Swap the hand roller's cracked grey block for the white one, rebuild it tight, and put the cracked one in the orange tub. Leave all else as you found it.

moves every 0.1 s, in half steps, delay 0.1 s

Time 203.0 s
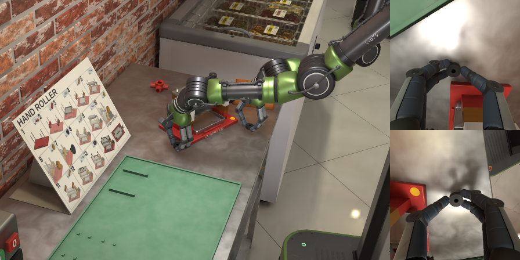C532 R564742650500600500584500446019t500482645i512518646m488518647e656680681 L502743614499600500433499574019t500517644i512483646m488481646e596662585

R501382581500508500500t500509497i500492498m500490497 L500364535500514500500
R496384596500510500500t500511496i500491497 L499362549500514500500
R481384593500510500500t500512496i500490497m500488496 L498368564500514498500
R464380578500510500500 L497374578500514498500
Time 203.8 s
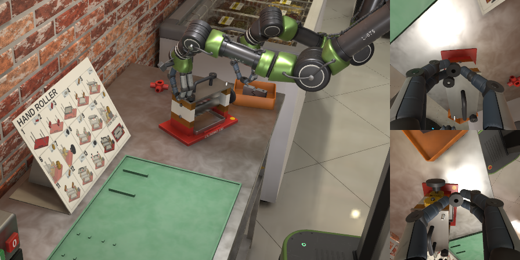C532 R557709669500600500579500439019t500482645i512518646m488517647e651679681 L501707631499600500443500582018t500517644i512483646m488481646e594659592

R417462469500510500500 L497472588500516500500
R445506478500508500500 L499510559502514500500
R475528486 L501528528
R491526494 L504524511
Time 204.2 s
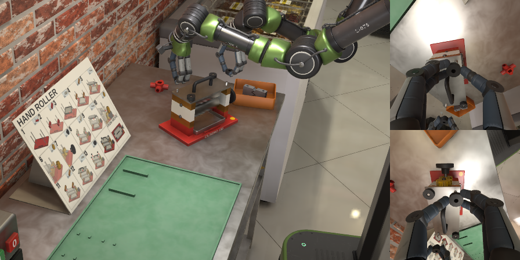C532 R542701665500600500575500434019t500482645i512518646m488517647e635675676 L500701646500600500451500587018t500517644i512483646m488481646e589653599

R499514496 L503514504
R502508498
L502504500
hold
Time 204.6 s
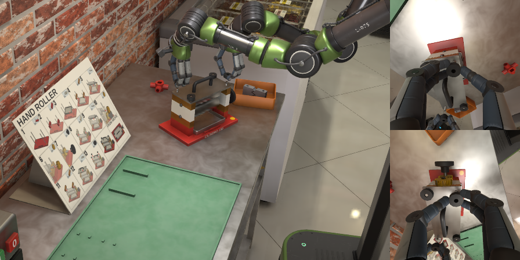C532 R542704665500600500575500434019t500482645i512518646m488517647e634675676 L500704647500600501453499588018t500517644i512483646m488481646e589653599

hold
R502500500
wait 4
L504500497
R502498500500502500500
hold
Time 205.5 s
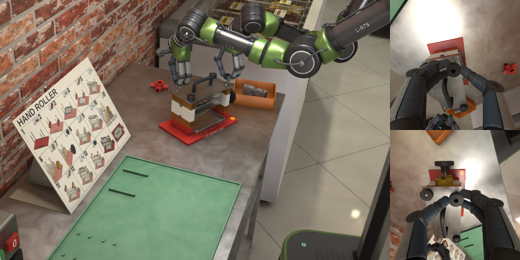C532 R542704665500600500575500434019t500482645i512518646m488517647e634675676 L500704647500600501453499588018t500517644i512483646m488481646e589653599

hold
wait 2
R504502499 L500502500498500500500
R504506499 L498506500
R504510499 L498510500
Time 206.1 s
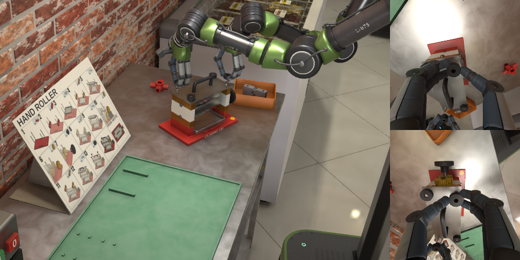C532 R542704665500600500574500433019t500482645i512518646m488517647e634675676 L500704646500600501452499588018t500517644i512483646m488481646e589653599

R504512499 L500512500
R502512500 L502512500
R502512500500498500500 L502512500
R502512500 L504512499
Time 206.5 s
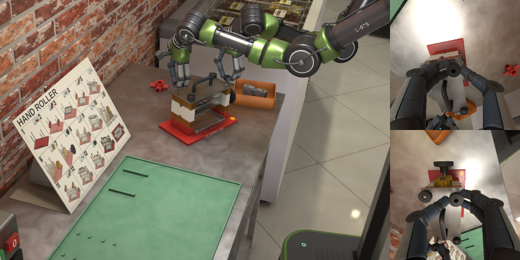C532 R542706665500600500574500433019t500482645i512518646m488517647e635675676 L499706647500600500453500588018t500517644i512483646m488481646e589653599

R504512499 L504512499
R504514499 L502512500
R502512500 L502512498
R502510500
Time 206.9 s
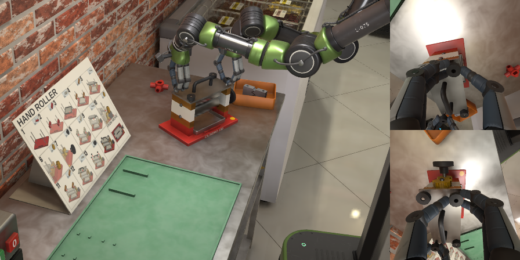C532 R542708665500600500575500434019t500482645i512517646m488517647e635675676 L500708647500600500452500588018t500517644i512483646m488481646e589653599

hold
hold
hold
R499498494t500506498i500495498m500495498 L499498494t500495498i500503499m500505498
R498498488t500501500i500500501m500500501 L496498489t500499500i500500501m500500501
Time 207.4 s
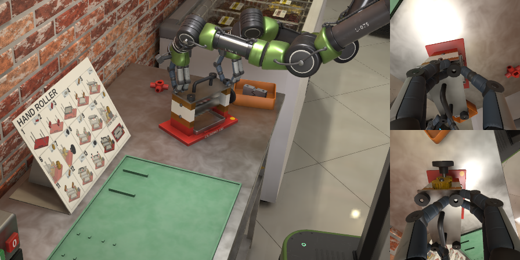C532 R542709665500600500575500434018t500481645i512517646m488517647e636675676 L499709647500600500453500588018t500518645i512484646m488482646e589653599

R503498475t500499500i500502500m500502500 L497498474t500501500i500498500m500498500
R512498467t500498500i500503500m500503500 L503498463t500501500i500498500m500498500
R527498483 L524498475
R541498511t500501499 L544498496
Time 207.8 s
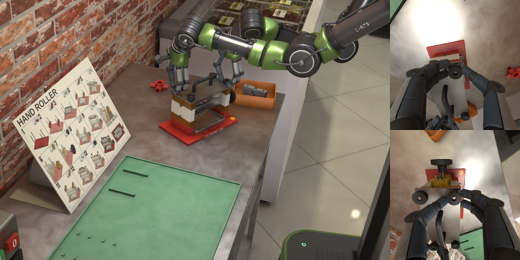C532 R542709663500600500575500434024t500477646i512519647m488519647e635675676 L499709645499600500453500588024t500522645i512482646m488480646e589653598

R535498536 L549500523t500494498
R522498551t500508498 L543500543t500490498
R494498544t500509498 L517500544t500488497m500501500
R466496527m500501500 L480498536t500490497
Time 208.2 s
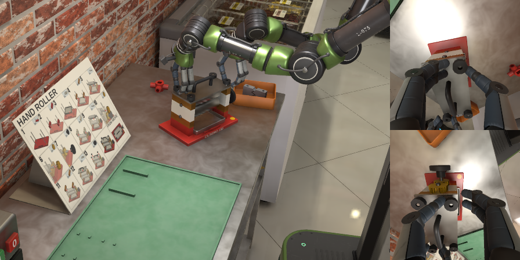C532 R546709666500600500575500434028t500475645i512520647m488520647e640677678 L503709646499600500452499588028t500525646i512481646m488480646e593657598

R446500496t500501500i500501500 L450500514t500498499i500499500m500500501
R443500468t500498501 L437502490t500503501i500499500m500499500
R458500449 L442500464500500500500
R479500443m500491498 L462500452t500503501i500509498
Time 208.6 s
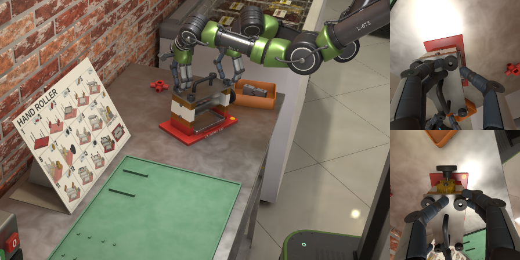C532 R541709667500600500575499434028t500480645i512521647m488529648e634675677 L500709649500600500452500588025t500518644i512472648m488480647e588651601

R509500451i500494499m500492498 L493500452i500506499m500506499
R537500472i500492498m500498499 L525498461i500502500m500508499
R558498503i500495499 L556498485t500501500i500499500m500504499
R561496531i500499500m500502501 L569496509m500501500
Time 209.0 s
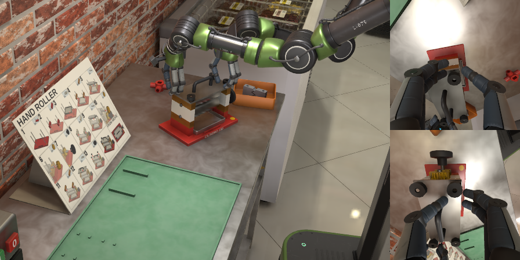C532 R539709660500600500575500434026t500478645i512522647m488520646e633674675 L496710643500600500452500588024t500521645i512480646m488479646e586651598

R544496551 L560496535t500501500m500499500
R525500558 L549500554
R497498547t500508498i500501500 L517500548t500490498
R466498525 L479496537t500492499
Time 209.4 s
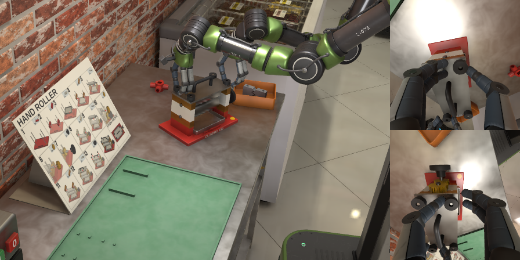C532 R546709666500600500575500434029t500475646i512521646m488522647e640677678 L504710646500600500452500588031t500527646i512479646m488480646e593657598

R446500494t500501500 L449500512t500498500
R441502467t500499500 L435502488t500501500
R457500447m500495499 L442500464t500502501
R481500443m500490498 L462500452i500509499
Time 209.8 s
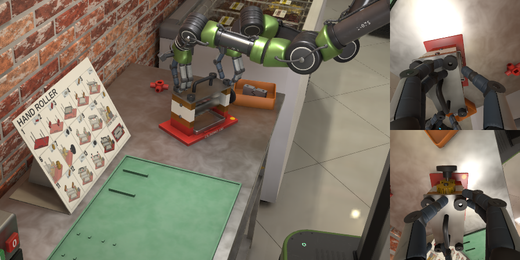C532 R541709667500600500575499434030t500478645i512521646m488529648e634675677 L500709649500600499452501588029t500521645i512471647m488479646e588651601

R509500453i500494499m500493498 L493500451
R537500472i500492499m500498499 L525500461i500502500m500507499
R556498504m500501500 L556498485i500499500m500503500
R561496529i500499500 L569496509i500499500m500501500
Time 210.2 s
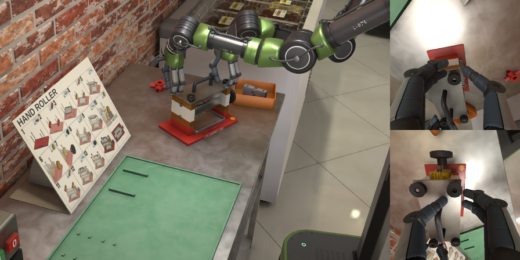C532 R539709660500600500575500434027t500477645i512522647m488520646e633674675 L496710643500600500452500588026t500522646i512480646m488478646e586651598

R544496551i500501500 L560496535m500499500
R526500560t500506499 L549500552t500494498
R497498547t500509499 L515500548t500490497
R466498527 L479496537t500493498
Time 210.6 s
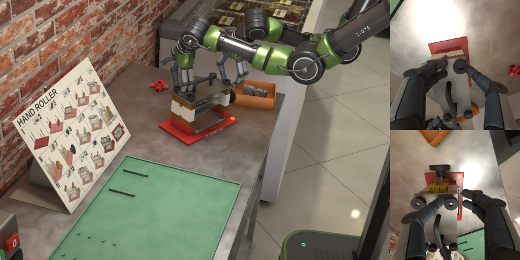C532 R546709666500600500575500434030t500474646i512521646m488521646e640677678 L504710646500600500452500588031t500527647i512479646m488479646e593657598

R446500494t500501500 L447500512t500498500
R441502467t500499500 L435502488t500501500
R455500447 L442500464
R479500443m500491498 L462500452t500501500i500509498
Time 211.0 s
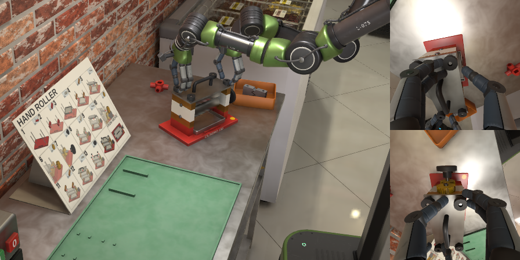C532 R542709668500600500575499434029t500479645i512521646m488528648e634675677 L501709650500600499452501588029t500521645i512472647m488478646e588651601

R509500453i500494499m500493499 L495500452i500506499m500506499
R537500472i500492499m500498500 L527498460i500502500m500507499
R558498503 L556498485i500500501
R561496529i500499500m500501500 L567496508m500501500
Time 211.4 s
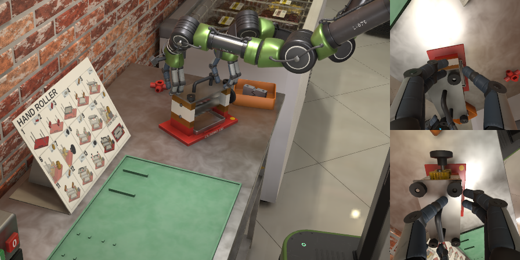C532 R539710660500600500575500434027t500478645i512522647m488521646e633674675 L496710643500600500452500588027t500522645i512480646m488478646e586651598

R539496543 L553496531i500499500
R520500549 L539500543
R507500535t500509498i500501500 L523500534t500490498
R498498521t500506499 Lt500492499
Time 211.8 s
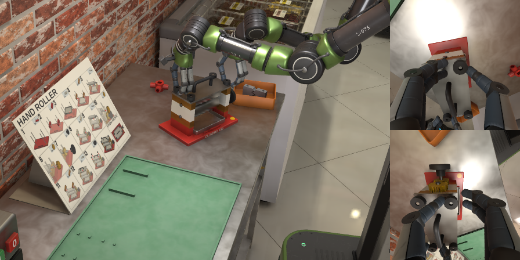C532 R545709665500600500575500434030t500474646i512521647m488521646e639677677 L503710646500600500452500588032t500528646i512479647m488479646e593657598

Rt500501500 Lt500498500
hold
Lt500502500
Rt500499500
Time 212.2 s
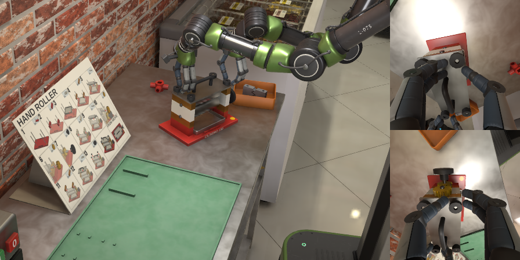C532 R545709668500600500575500434026t500479645i512521647m488521646e639676678 L504710648500600500452500588025t500521645i512478647m488479646e592656599

Lt500501500
hold
R504498499
R504498497 L502498500
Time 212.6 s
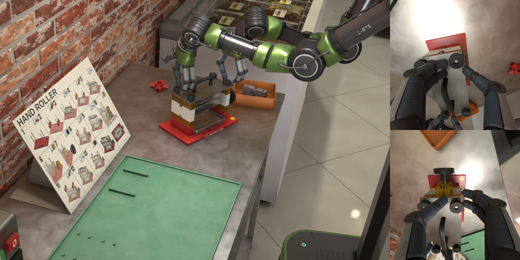C532 R545709668500600500575500434027t500478645i512521647m488522646e639676678 L504709648500600500452500588027t500523645i512478647m488479646e592656599

hold
hold
hold
R487498507 L492496512
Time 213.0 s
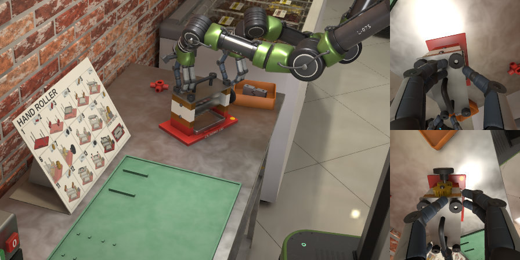C532 R545709668500600500575500434027t500478645i512521647m488522646e639677678 L504709648500600500452500588027t500523645i512478647m488479646e592656599

R473498509 L479498518
R456498494 L459496510
R452500473 L447498490
R462500452m500493499 L449498467i500508499
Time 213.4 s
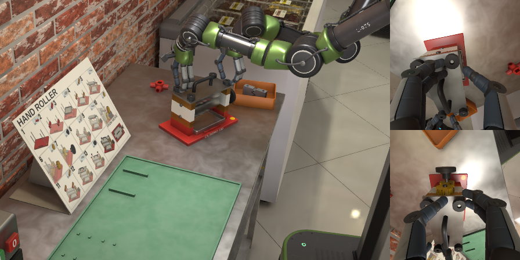C532 R543709668500600500575500434030t500478645i512522647m488528647e636676678 L502709650500600500452501588030t500523645i512472648m488479646e590653601

R481502445m500490498 L464500452i500510498
R509500453i500494499 L491500451i500508498
R537500470i500493499m500499500 L523500459i500502500m500507499
R555498502 L554498484i500499500
